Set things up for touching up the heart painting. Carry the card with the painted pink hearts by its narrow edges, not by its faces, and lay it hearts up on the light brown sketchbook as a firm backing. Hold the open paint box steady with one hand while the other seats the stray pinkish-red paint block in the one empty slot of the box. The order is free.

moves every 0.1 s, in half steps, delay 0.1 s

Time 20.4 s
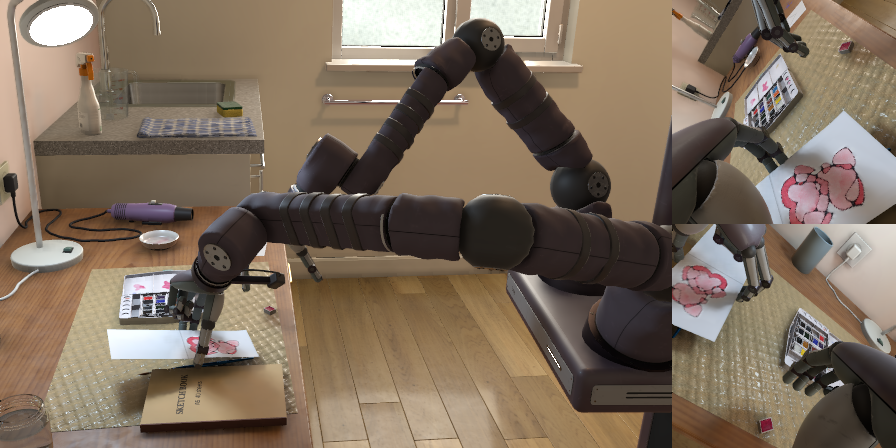C520 R480644563510599507401510497114t515476637i521609641m504610641r487610636l472611618e570539604 L448652513474596492533501406085t515507640i524407641m506407640r491466561l477466555e556582466

R493498508505542504500 L533500418499524502500
R491498507505542504500 L530500426499522502500e520526456
R490498509505544504500 L527500438499518502500
R491500507505544504500 L520500454499514502500
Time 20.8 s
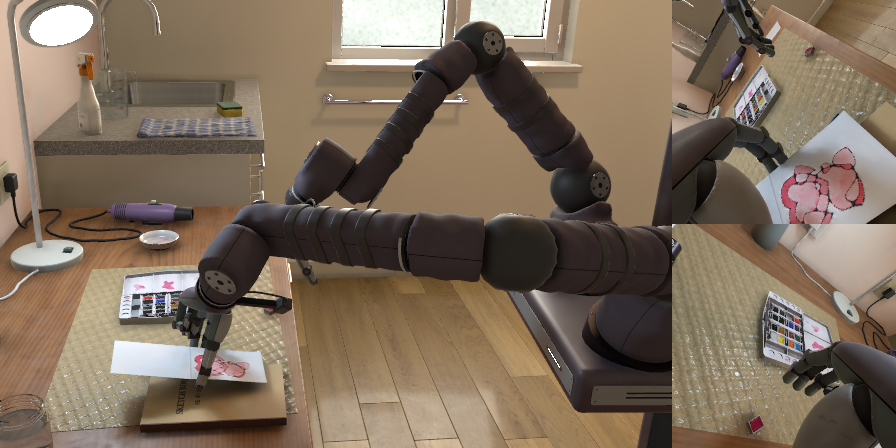C520 R478644564509599507403507523114t515476637i521609641m504610641r487610636l472611618e570540598 L453652499472596496519501402085t515507640i524407641m506407640r491466561l477466555e560585457

R490500509505544504500 L513498468499510502500
R490498509507544505500 L509496484
R490498509507544505500
R491498507505544504500 L503498499
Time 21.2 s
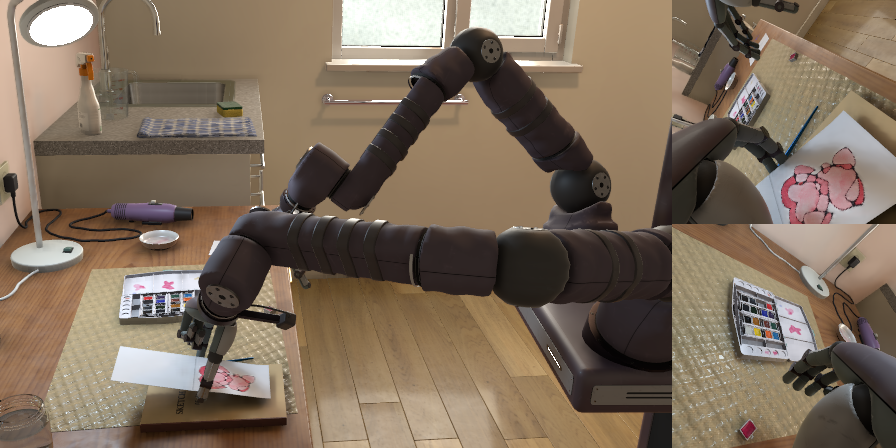C520 R476644565509599508412504548114t515476637i521609641m504610641r487610636l472611618e567543592 L456652492470595498512501401085t515507640i524407641m506407640r491466561l477466555e563587453

R493500508506540502500
R495498507504528501500
R499498504
hold
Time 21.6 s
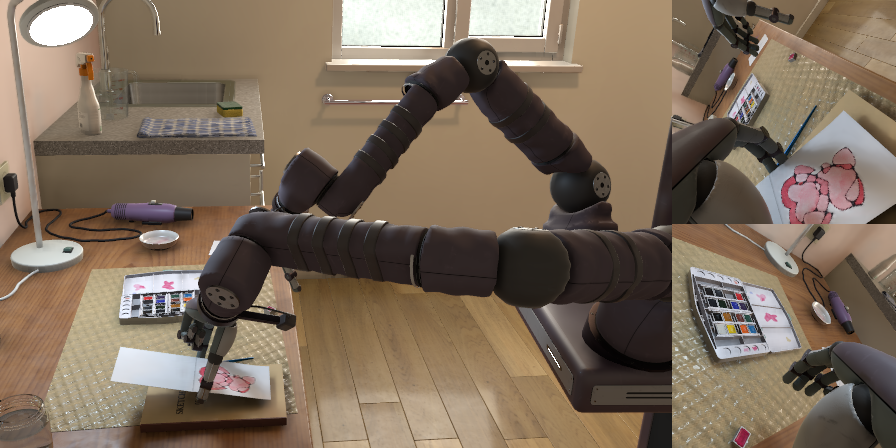C520 R474644566509599509426501567114t515476637i521609641m504610641r487610636l472611618e565547586 L456652492470596498512501401085t515507640i524407641m506407640r491466561l477466555e563587453

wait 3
R501498503
R500498504 L501498503
hold
hold
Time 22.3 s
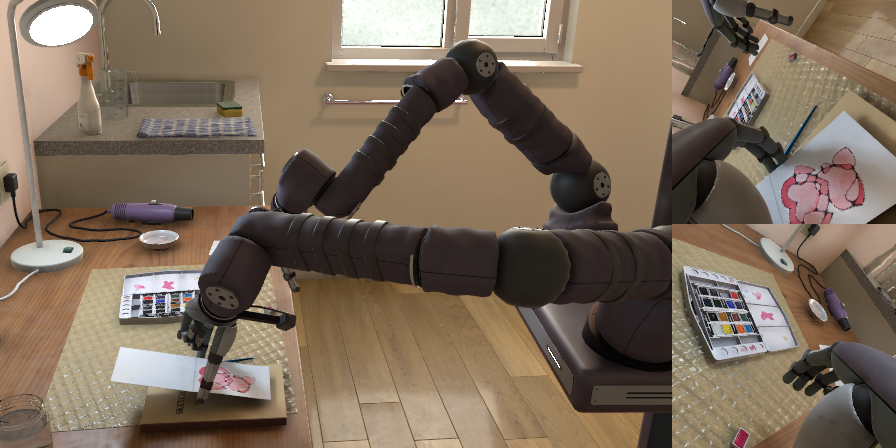C520 R474644567509599509427500569114t515476637i521609641m504610641r487610636l472611618e564547586 L456652492471596498512501401085t515507640i524407641m506407640r491466561l477466555e563587453

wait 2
Rm500498500
Ri498500500m500482499r500490501l500498501
Ri496500500m500447483r501455493l499475508
Ri495500500m501434456r502431468l501436497
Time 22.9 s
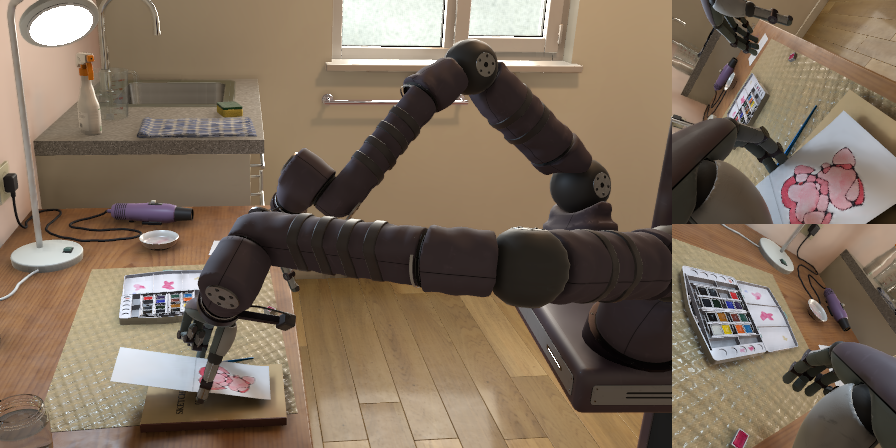C520 R474644567509599509427500569114t515476637i521609641m504605641r487608636l472611618e564547586 L456652492471596498512501401085t515507640i524407641m506407640r491466561l477466555e563587453

Ri496500500m502452448r503438442l505424462
Rm502479464r502469445l506451438
Rm501495486
Rm501498492r501500489l502503479
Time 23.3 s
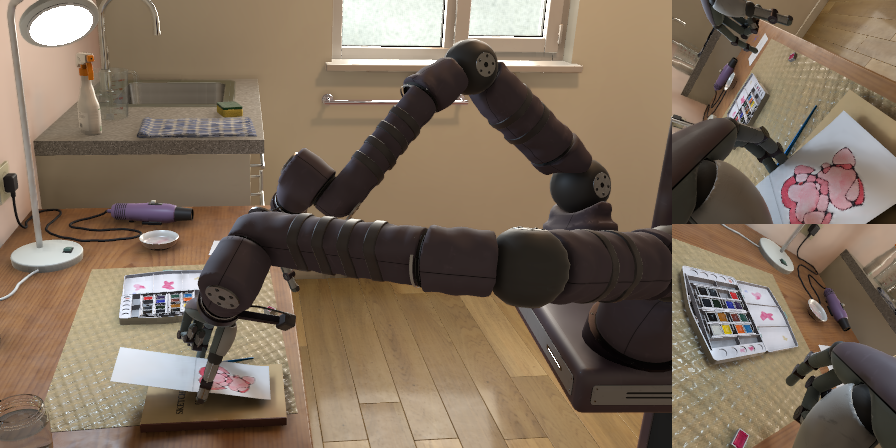C520 R474644567509599509427500569083t515475637i515609641m506537588r490532582l476529584e564547586 L456652492471596498512501401085t515507640i524407641m506407640r491466561l477466555e563587453

Rm500499494r501500496
R502500501t500510502i500488500r500500498l500501498 L502502501
Rt500511502l500500499 L503510503
R502502501t500515502i500488500 L503518503
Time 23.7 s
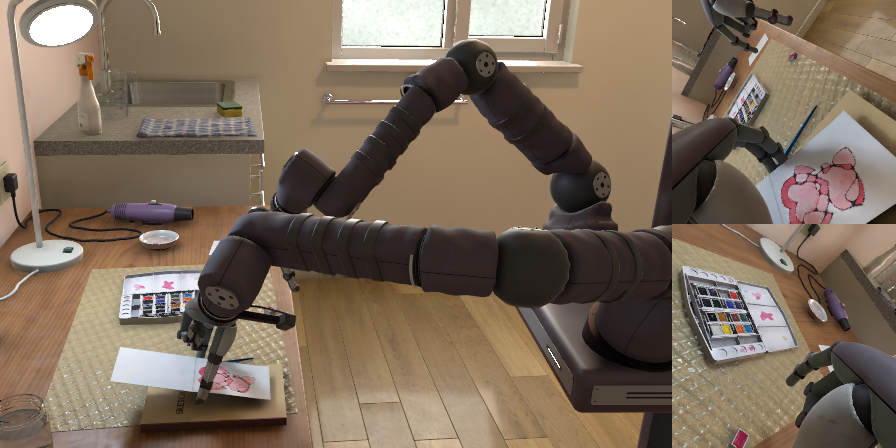C520 R474644567509599509427500569079t515477638i515606641m506535581r491532570l478532563e564547586 L456653492470596498512501401085t515507640i524407641m506407640r491466561l477466555e563587453

R501502503t500511501i500488500 L503520503
R501504503i500488500 L504514501t500498500i500501500m500501500
Rt500502498i500488495 Lt500501500i500500501m500501500
R502502501t500504498i500488487 Lt500502500i500498500m500498500
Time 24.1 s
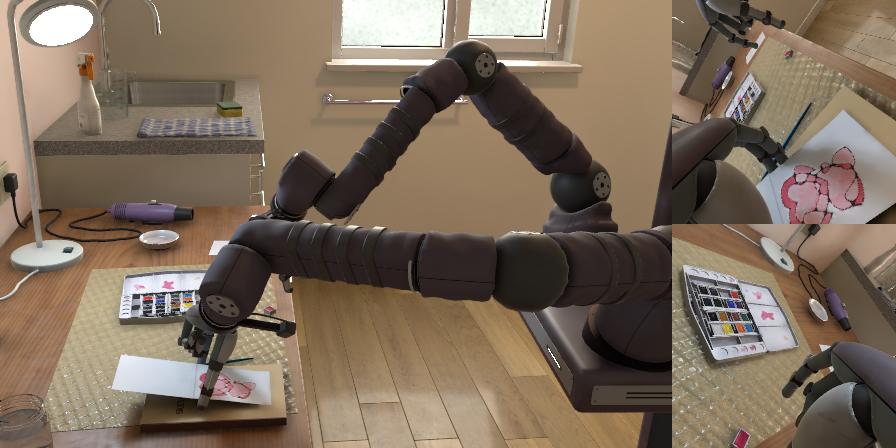C520 R474645567509599509427500569053t515494642i515589641m506535580r491532570l478532563e564547586 L456656492471596498512501401085t515507640i524407641m506407640r491466561l477466555e562588453

Rt500507496i500488483 Lt500504500i500495500m500496500
Rt500511490i500489488 Lt500506500i500493499m500493500r500501502l500501502
Rt500511485i500489495 Lm500495500r500502505l500502505
Rt499510486i500490499 Lr500502506l500502505
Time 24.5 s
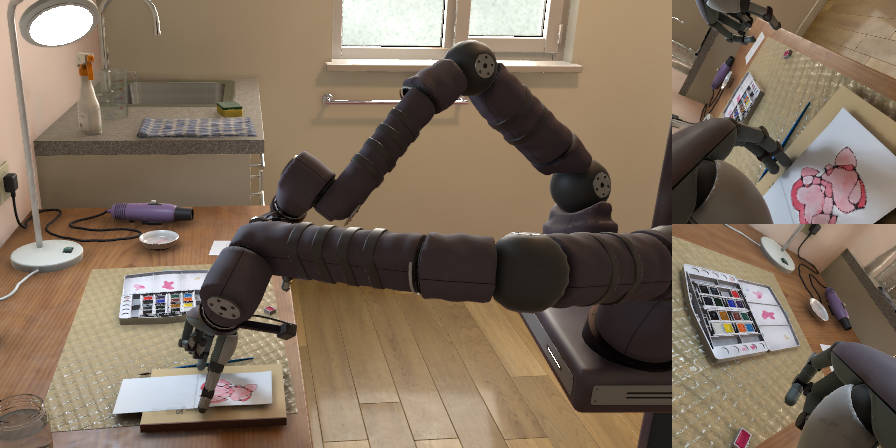C520 R474645567509599509427500569037t516502636i515572624m506535580r491532570l478532563e564548586 L456656492471596498512501401095t515512640i524402641m506402640r491466562l478466555e562588452

Rt499512491i500495500 Lt500501500r500501506l500501505
Rt500510496i501497500 L501494503t500501500l500501503
Rt500502499i500497499m500500499 L501482503
Rt501499500i501495499m500500497r500501497l500501497 L501464503l500500501
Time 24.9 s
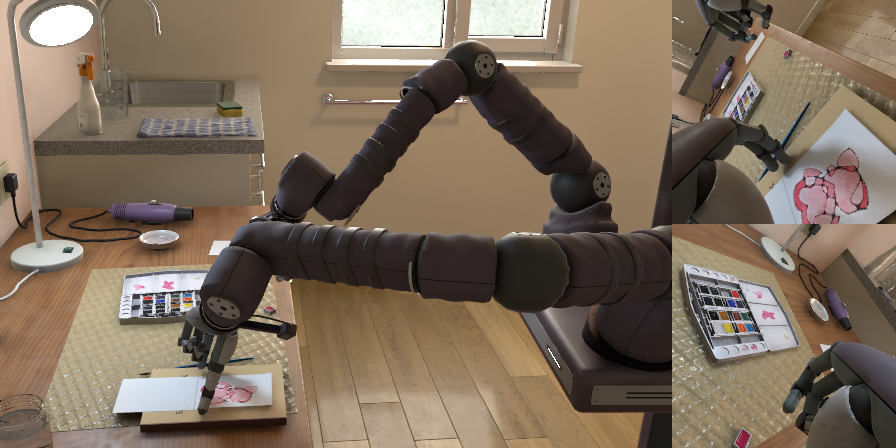C520 R474645567509599509427500569018t515516622i516564623m506535580r491532570l478532563e564548586 L456656492471596498512501401100t515515640i524400640m506400640r491468569l478468561e562588452

Rt500502500i500499500m501500500r501500500l499500500 L502448501r500500501
Rt501504500m500500501r500500501l500500501 L502440501
Rt500505500 L502444501
Rt500501500i500499500 L501456503
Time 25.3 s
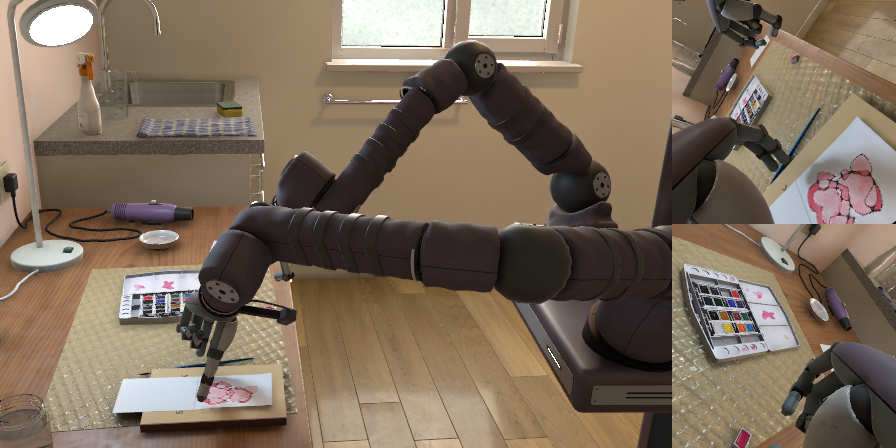C520 R474645567509599509427500569015t515518622i516561623m507535579r491532570l477532562e564548586 L456649492470595497512501401101t515516640i524400640m506400640r491468570l478468562e563585453

Rt500502499i500497499m500500497r500500497l500500497 L501472503
Rt500502500i500501500m500501500r501500500l500500499
Rm500500501r500500501l500500501
Rm500500502l500500502
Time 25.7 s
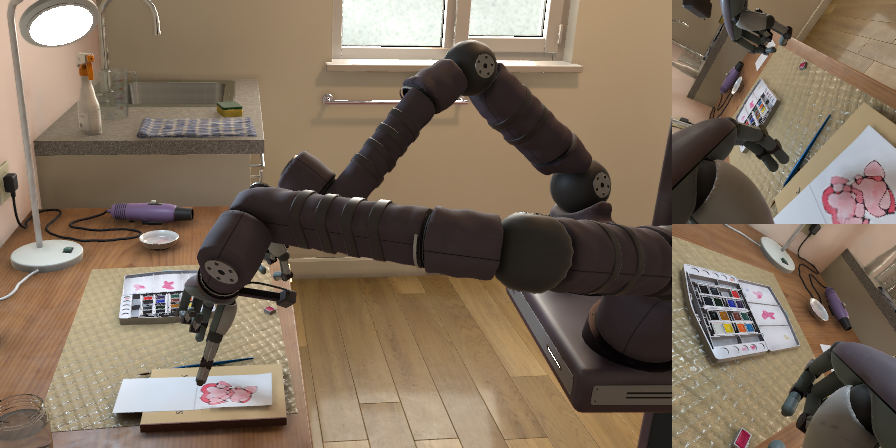C520 R474645567509599509427500569011t516521621i516560622m506535578r491532568l478532561e564548586 L456644492471596498512501401101t515516640i524400640m506400640r491468570l478468562e563583454

hold
Li500499500
Lt523485503i501488498m500495501r500501502
Lt558451494i502472492m500474500r500500524l500502510
Lt567417473i503452478m499449491r496464562l495491539
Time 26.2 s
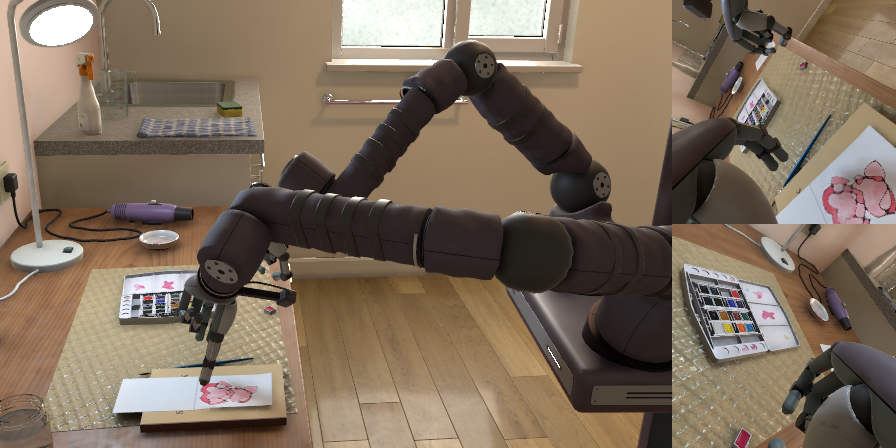C520 R474645567509599509427500569011t516522622i516562623m506535580r491532570l478532563e564548586 L456644492471596498512501401099t529508642i524392639m506396641r491469572l478468563e563583454

Lt537399450i502458476m498449485r492399556l485443555
Lt493414450i500479486m498466484r492375513l480401525
Lt477449469i500489489m499484488r495409477l484410493
Lt481478487m499489489l496452477
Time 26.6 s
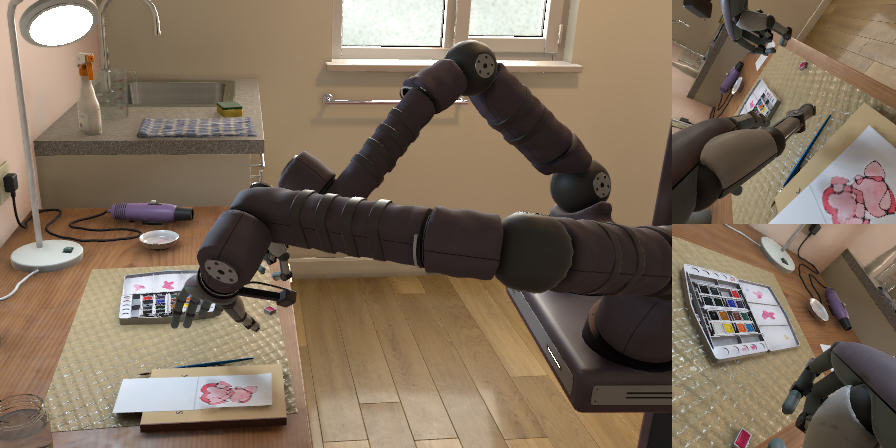C520 R474645567509599509427500569011t516522622i516562623m506535580r491532570l478532563e564548586 L456644492471596498512501401037t578395590i526347617m505339626r483357627l460392616e563583454

Lt489492496m500492492r499492491l501487490
R501502503 Lt494497499r500498497l502495496
R503516503501500503500 Lt497499499i500499499
R503534503503500503500 Lt499500500
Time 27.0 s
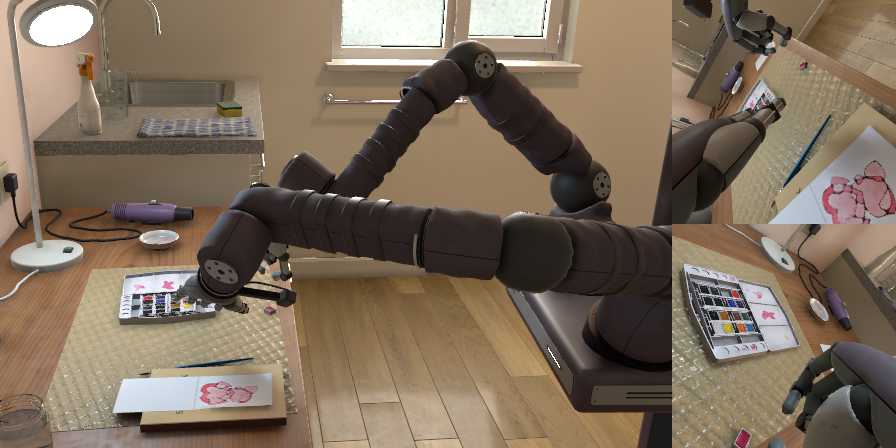C520 R474646567509599509427500569011t516522622i516562623m506535580r491532570l478532563e564548586 L456644492471596498512501401031t561382583i527341610m504329616r482339611l459364597e563583454

R506548502502500505500 Ll500498497
R505554504504500506500
R503550503e485522490
R503540503503502503500 Ll499499499
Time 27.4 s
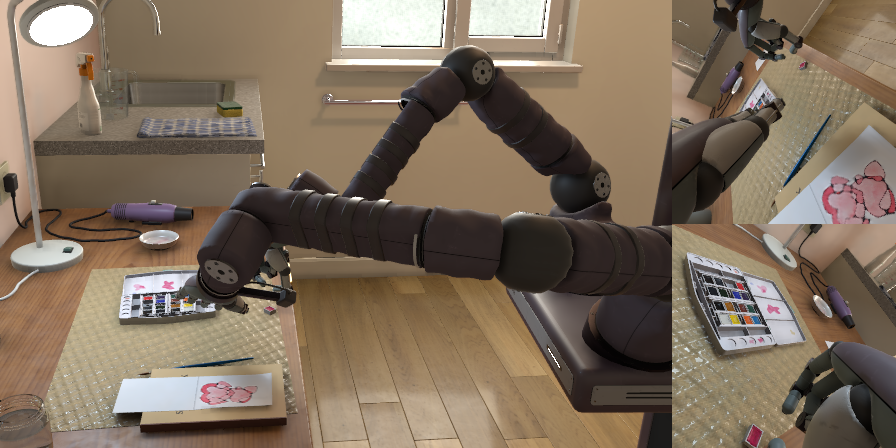C520 R474654567506599511427497569011t516522622i516562623m506535580r491532570l478532563e563550583 L456644492471596498512501401032t561382583i527341610m504329616r482339611l459364597e563583454

R503526503
hold
Ll500498498
hold
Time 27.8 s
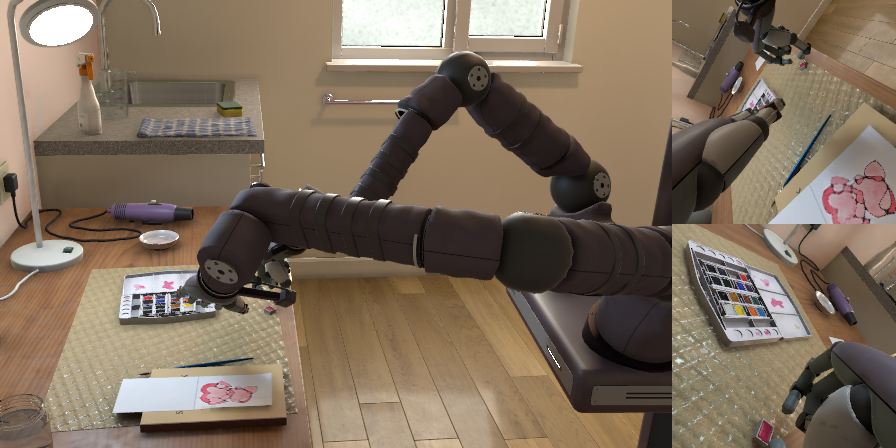C520 R474658567505599512428496569011t516522622i516562623m506535580r491532570l478532563e561552582 L456644492471596498512501401032t561382583i527341610m504329616r482339611l458363595e563583454

hold
R500508500500498500500
R500516500
R500520500
R501518503
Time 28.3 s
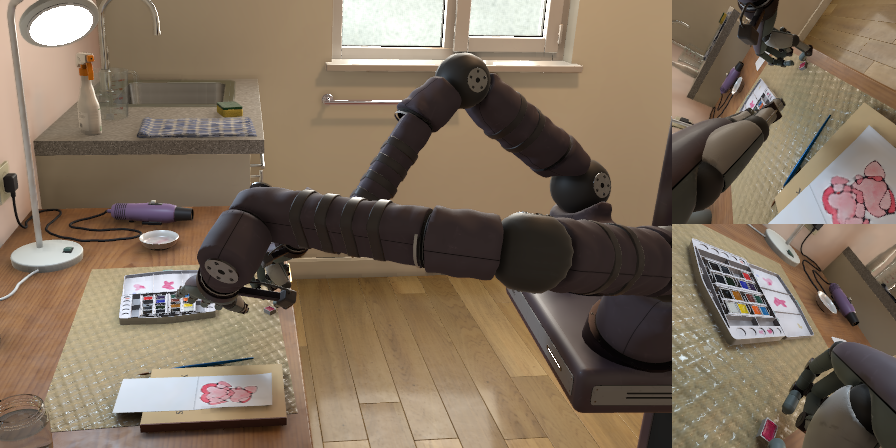C520 R474660567505599512427496568011t516522622i516562623m506535580r491532570l478532563e561553582 L456644492471596498512501401032t561382583i527341610m504329616r482339611l459363595e563583454

R501514503
R501512503
hold
hold
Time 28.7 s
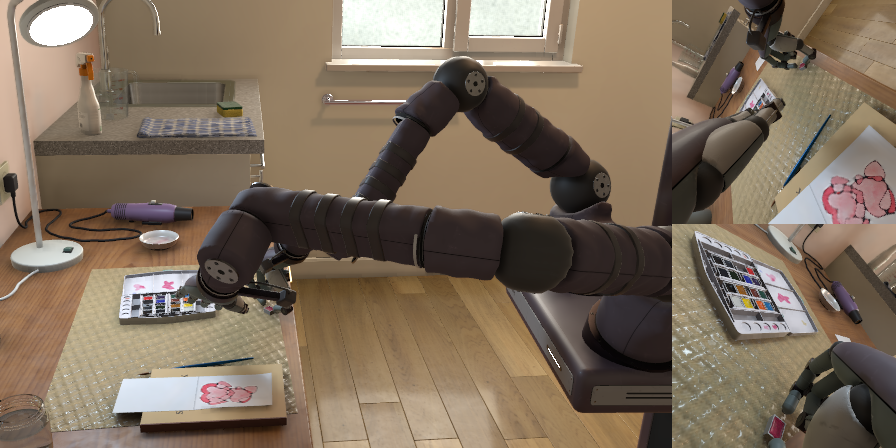C520 R474663567505599512427496568011t516522622i516562623m506535580r491532570l478532563e560554581 L456644492471596498512501401032t561382583i527341610m504329616r482339611l459363595e563583454

R502500501
Rt501505500i501495500
hold
Ri500495500
Ri500495500
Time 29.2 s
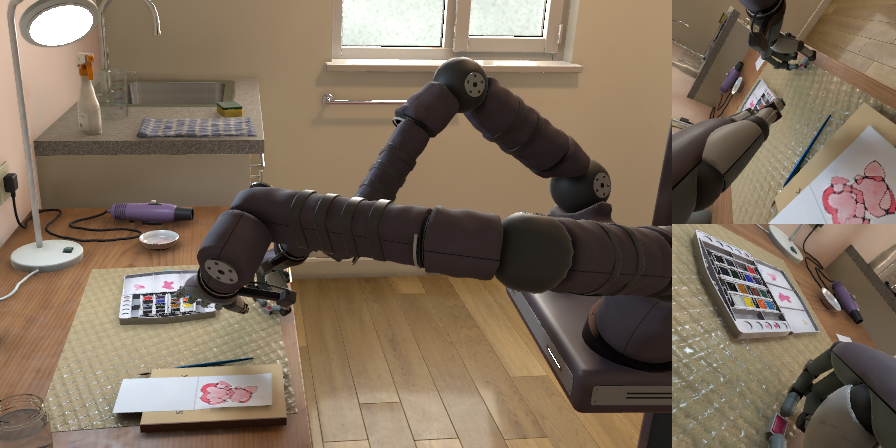C520 R474663567505599512427496568005t516526622i517558623m506535580r491532570l478532563e560554581 L456644492471596498512501401032t561382583i527341610m504329616r482339611l459363595e563583454

Rt500501500i500495500
Rt499498499i500498499r500500499l500500499
Rt500501498i501497497m500500497r500500496l500500497
Rm500500496
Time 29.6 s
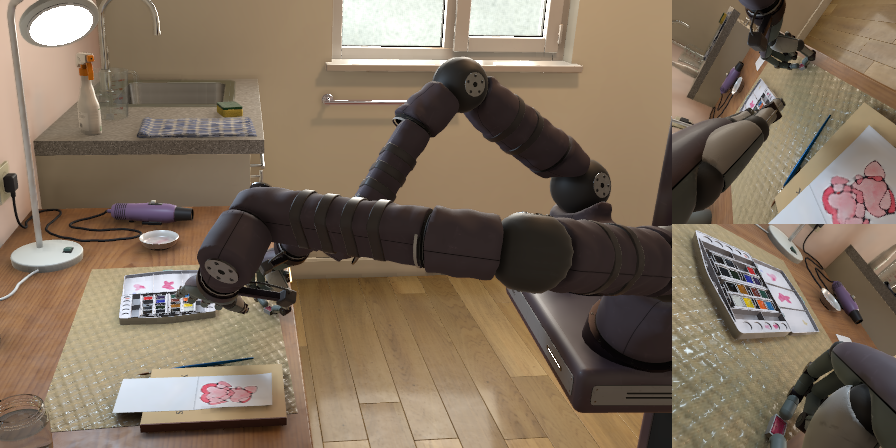C520 R474663567505599512427496568005t516525621i516556623m507535579r491532570l478532562e560554581 L456644492471596498512501401032t561382583i527341610m504329616r482339611l459363595e563583454

Rt501504499i501496499m500500496r500500496l500500497
Ri500496499m500500496r500501496l500501497
Rm500500496l500501497
Rt500503499m500500496r500501497l500501497
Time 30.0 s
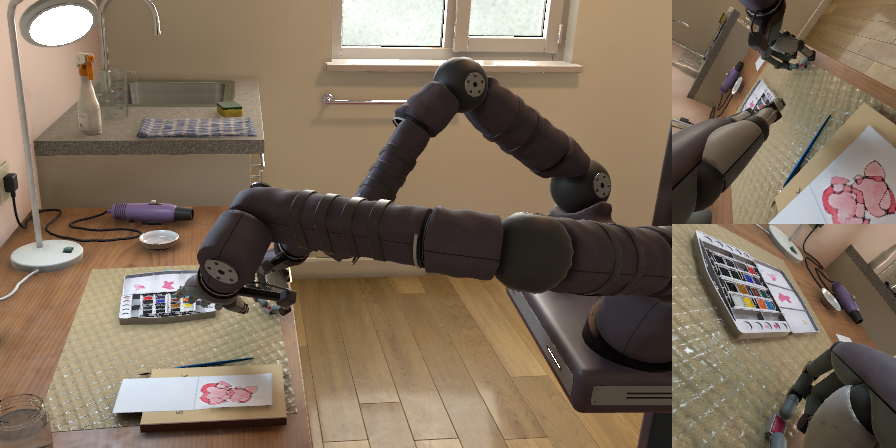C520 R474663567505599512427496568004t517526621i517556623m507535574r491533564l478533558e560554581 L456644492471596498512501401032t561382583i527341610m504329616r482339611l459363595e563583454

Ri501495498m500500496r500501497l500501497
hold
R501498503m500501498r500501498l500501498
R501492503
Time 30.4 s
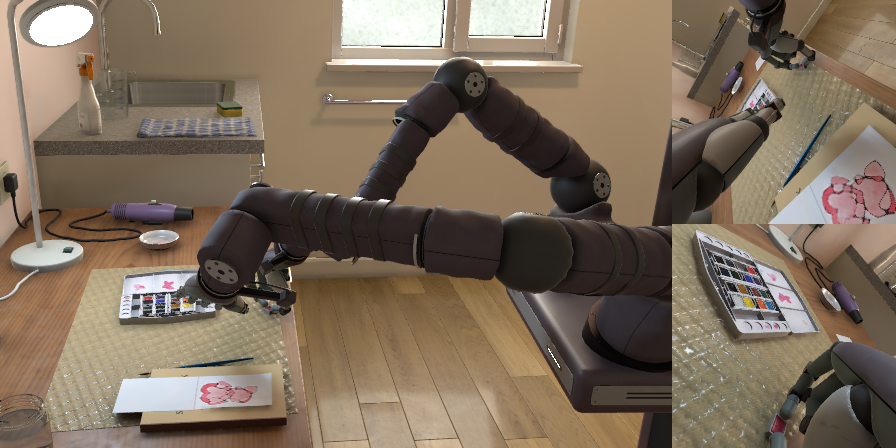C520 R474663567505599512427496568004t517527622i516556623m507535569r491534561l478534555e560554581 L456644492471596498512501401032t561382583i527341610m504329616r482339611l459363595e563583454

R501484503m500502499r500501499
R502470501
R500458500499498502500
R493450501499494502500
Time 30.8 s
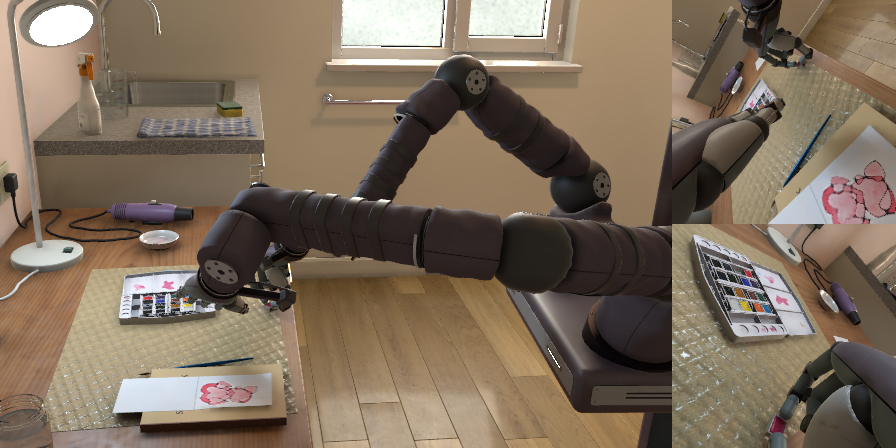C520 R474660567505599512427496568005t517526622i517556623m507537568r491535560l478534554e560553581 L456644492471596498512501401032t561382583i527341610m504329616r482339611l459363595e563583454

R481448503499490502500
R460460503499480504500
R440474504498470506500 L503498503501500498500
R425488504497462507500 L505502515501494496500
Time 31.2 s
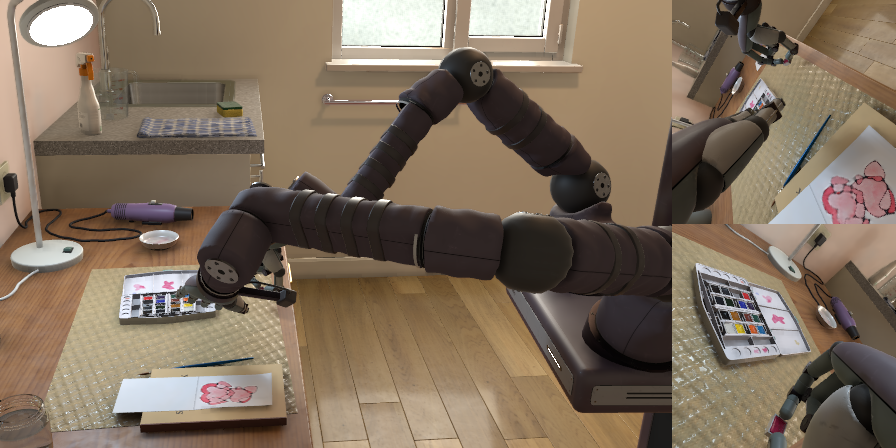C520 R470652567503599512422495563005t517526622i517556623m507537568r491535560l478534554e562550584 L456644492471596498512501401032t561382583i527341610m504329616r482339611l459363595e563583454

R418494506496458509500 L509504532505488493500
R415496507494458509500 L513508553508478490500
R413496506494458509500 L518510568511470489500e503482503
R413496506494456509500 L523514578512464487500
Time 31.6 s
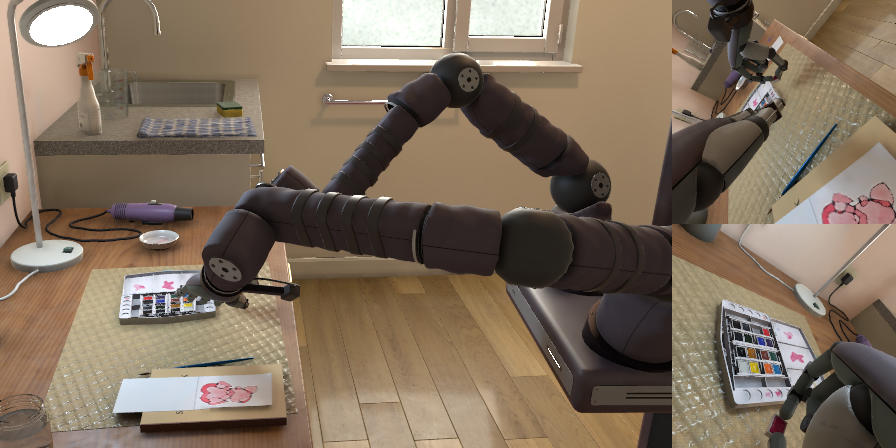C520 R455652568496599510410492542005t517526622i517556623m507537568r491535560l478534554e559553587 L457645498475597498521504402032t561382583i527341610m504329616r482339611l459363595e563581454

R413498506496456509500 L523514582512462486500
R413496506496456511500 L523516582514464486500
R412498504496456511500 L522516584514464486500
R412496504494456509500 L523516582514464486500
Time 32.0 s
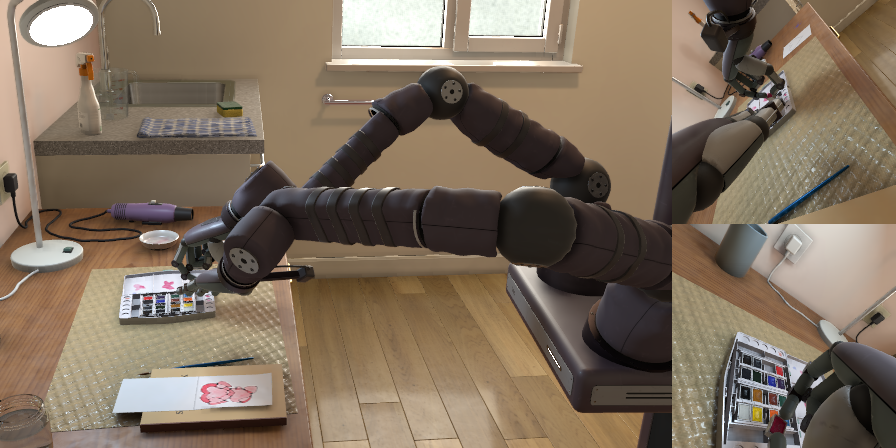C520 R440651568490599506402489518005t517526622i517556623m507537568r491535560l478534554e553560592 L461648512483599501542508410032t561382583i527341610m505329616r482339611l459363595e564576457

R413498502494456509500 L523516582515462484500
R412496504494458509500 L523514582515462484500
R414498504496458511500 L523516582512462486500
R426510507496464509500 L523514582512464486500
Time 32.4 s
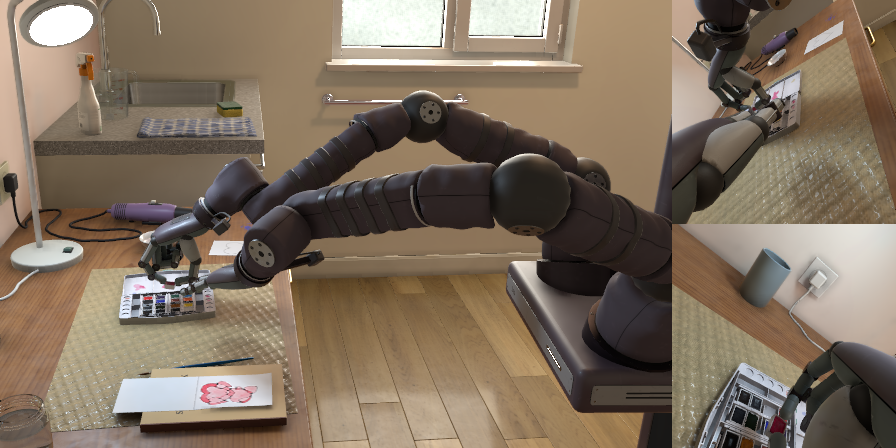C520 R424651567485599500401485493005t517526622i517556623m507537568r491535560l478534554e546573598 L465651526492599507562510422032t561382583i527341610m505329616r482339611l459363595e564568464

R444526510497472507500 L523514582512464486500
R468538509 L524512581514462486500
R486538507 L526510581514462486500
R499524504499498502500 L524506581514462486500
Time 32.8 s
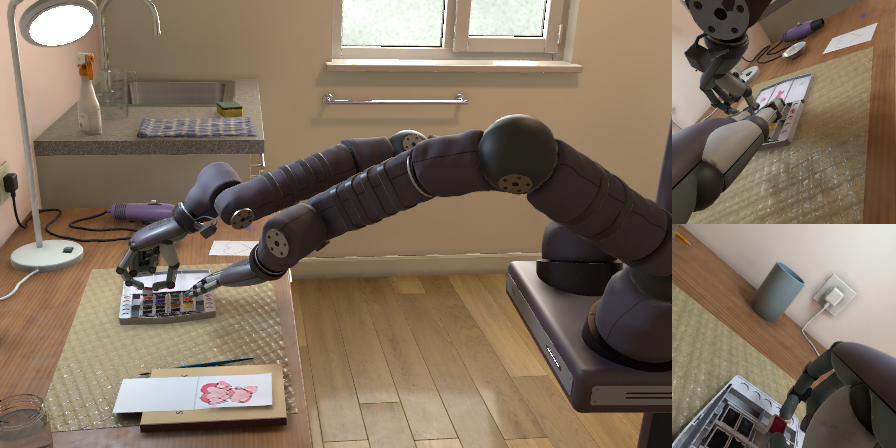C520 R415656568482598496404481478005t517526622i517556623m507537568r491535560l478534554e540592599 L469654541498599513578509439032t561382583i527341610m505329616r482339611l459363595e562559477

R502510501 L524504581514464486500
R504502500499500502500 L524506581512464486500
L523506578512464486500
L520516568512468487500
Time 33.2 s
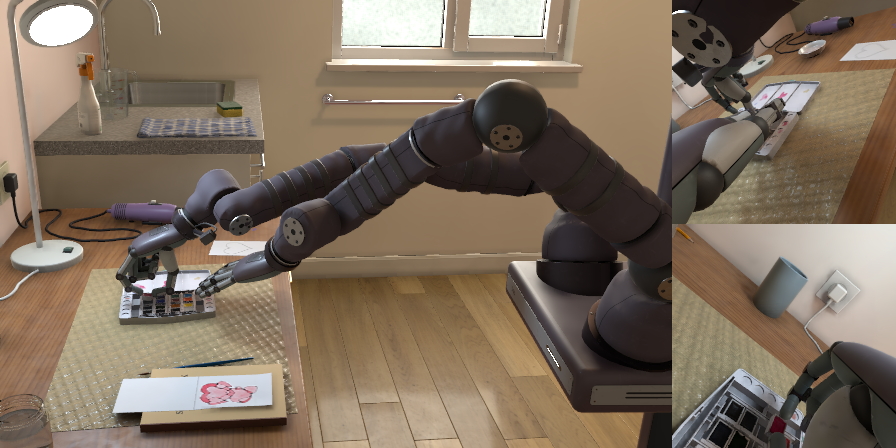C520 R414658569481598496404481478005t517526622i517556623m507537568r491535560l478534554e540595599 L473655555503598522591506458032t561382583i527341610m505329616r482339611l459363595e563551497

L517528554508474490500
L511532532504484495500
R503498499 L507528516
L503522503
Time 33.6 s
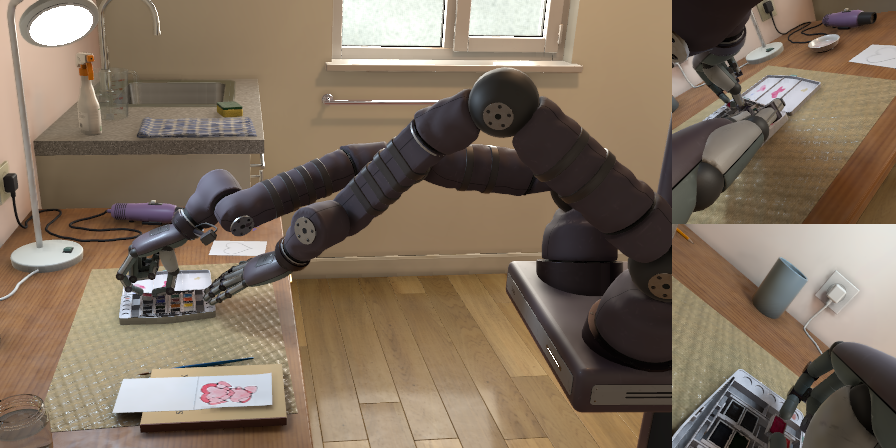C520 R414658569481598495404480478005t517526622i517556623m507537568r491535560l478534554e540595599 L476660564505596527596503472032t561382583i527341610m505329616r482339611l459363595e565549513

L503518499
L503512499
hold
hold
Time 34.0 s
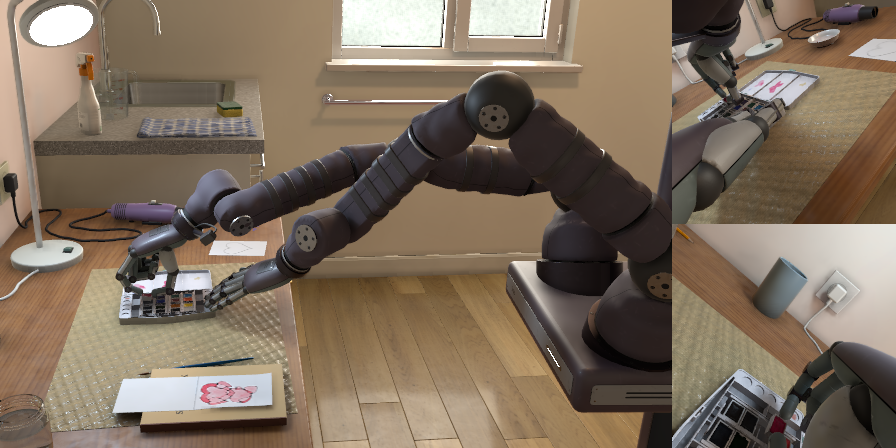C520 R414658569481598496404481478005t517526622i517556623m507537568r491535560l478534554e540595599 L476663564505596527596503472032t561382583i527341610m505329616r482339611l459363595e564551516

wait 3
R507498499
L501498498
hold
R505498498
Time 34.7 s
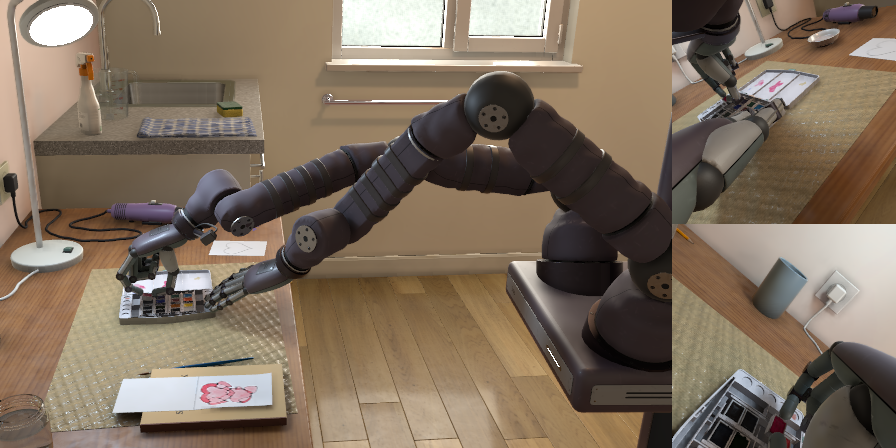C520 R414658569481598496404480478005t517526622i517556623m507537568r491535560l478534554e540594599 L476663564505596527596503472032t561382583i527341610m505329616r482339611l459363595e564551516

hold
hold
R504498500504498500500t499502499i501495497 L503502499
R504500500508496501500 L504504500
R504502500510496502500 L504508500
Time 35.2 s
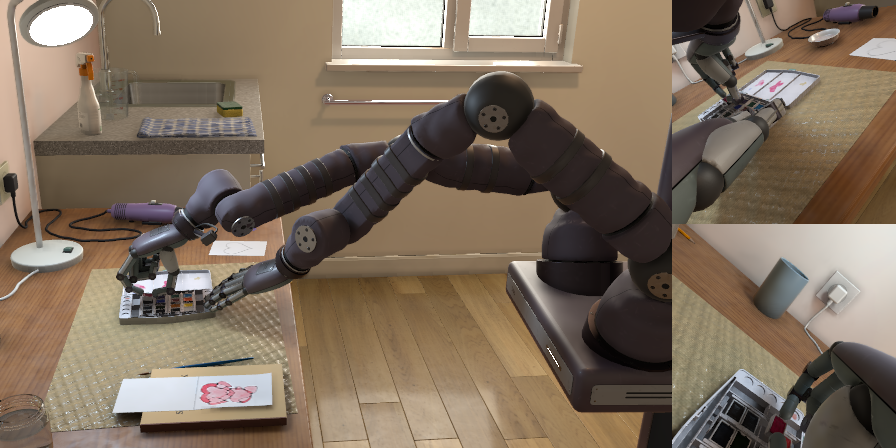C520 R415658568481598497405481477005t517526622i517556623m507537568r491535560l478534554e540594599 L476663564505596527596503472032t561382583i527341610m505329616r482339611l459363595e564551516

R504504501510496502500 L504508501
hold
Lm499501501
Lr499501502
